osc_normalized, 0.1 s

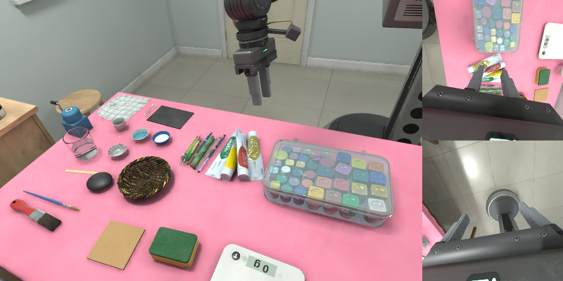R 452 70 327, 0 0 -100, 0 -100 0, 110. L 394 808 221, -20 14 -97, 19 98 10, 38. Camera 238 1338 581, 38 -64 -66, -90 -42 -11

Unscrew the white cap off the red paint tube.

[0.000, 0.000, 0.000, 0.000, 0.000, 0.000, -1.00, 0.007, 0.096, -0.028, 0.016, 0.003, -0.267, 0.32]
